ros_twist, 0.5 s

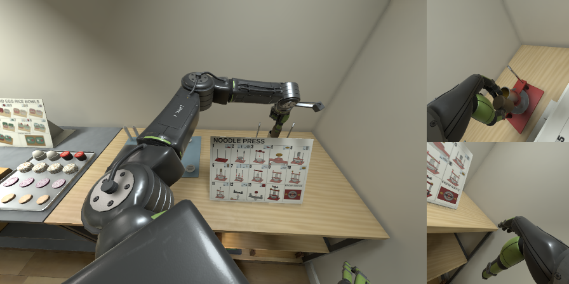R 368 -135 71, 58 0 -81, 81 -2 58, 96, tips 15 -12 123, 21 106 124, 4 106 125, -13 107 122, -28 104 102. L 643 293 249, -1 0 -100, -91 -42 1, 29, tips 14 -24 124, 24 -68 125, 6 -68 125, -10 -42 60, -21 -40 54. Base. Head 51 43. Camera 75 65 648, 46 57 -68, 78 -63 0

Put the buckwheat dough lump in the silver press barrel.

right_twist: {linear: {x: 0.000, y: 0.000, z: 0.000}, angular: {x: 0.00, y: 0.00, z: 0.00}}
right_gripper: {position: 0.096}
right_thumb: {thumb_x: 0.000, thumb_y: 0.000, thumb_z: 0.000}
right_index: {index_x: 0.000, index_y: 0.000, index_z: 0.000}
right_middle: {middle_x: 0.000, middle_y: 0.000, middle_z: 0.000}
right_ring: {ring_x: 0.000, ring_y: 0.000, ring_z: 0.000}
right_little: {little_x: 0.000, little_y: 0.000, little_z: 0.000}
left_twist: {linear: {x: 0.089, y: 0.058, z: -0.022}, angular: {x: 0.00, y: -0.01, z: -0.11}}
left_gripper: {position: 0.014}
left_thumb: {thumb_x: 0.002, thumb_y: -0.002, thumb_z: 0.000}
left_index: {index_x: 0.000, index_y: 0.000, index_z: 0.000}
left_middle: {middle_x: 0.000, middle_y: 0.000, middle_z: 0.000}
left_ring: {ring_x: 0.000, ring_y: 0.000, ring_z: -0.002}
left_little: {little_x: 0.000, little_y: 0.000, little_z: 0.000}
cmd_vel: {linear: {x: 0.000, y: 0.000}, angular: {z: 0.000}}
head: {pan: 0.00, tilt: 0.00}
